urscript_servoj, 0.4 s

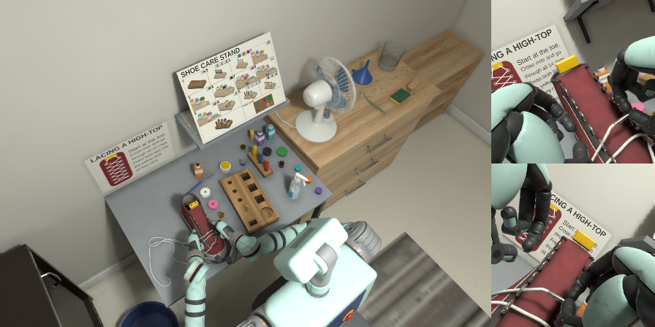R joints 41 13 -58 108 -6 -91 103, 509 60 115, 59 21 -78, 80 -3 59, 0, tips 15 32 91, 16 44 92, 6 37 55. L joints 18 30 -16 126 44 -69 56, 502 124 126, 27 -46 -84, -93 10 -36, 7, tips 15 -25 91, 15 -53 92, 6 -37 62. Torso joints 233. Base. Camera -18 365 1505, 42 -36 -83, -62 -78 3
servoj([0.7108, 0.2184, -1.0066, 1.8836, -0.1014, -1.5865, 1.8013]) # right
rq_move(255) # right
set_thumb([0.015, 0.032, 0.091]) # right
set_index([0.016, 0.044, 0.092]) # right
set_middle([0.006, 0.037, 0.055]) # right
servoj([0.3160, 0.5154, -0.2775, 2.1981, 0.7763, -1.2105, 0.9824]) # left
rq_move(234) # left
set_thumb([0.015, -0.025, 0.091]) # left
set_index([0.015, -0.053, 0.092]) # left
set_middle([0.006, -0.037, 0.062]) # left
set_torso([0.233])
set_base([0.000, 0.000, 0.0000])

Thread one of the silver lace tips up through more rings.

servoj([0.7179, 0.3336, -1.0705, 1.8975, -0.3124, -1.3253, 1.9983]) # right
set_thumb([0.016, 0.037, 0.089]) # right
set_index([0.017, 0.039, 0.089]) # right
servoj([0.3178, 0.3824, -0.3515, 2.2729, 0.4680, -1.3407, 1.0384]) # left
set_thumb([0.014, -0.026, 0.091]) # left
set_base([0.000, 0.000, 0.0001])
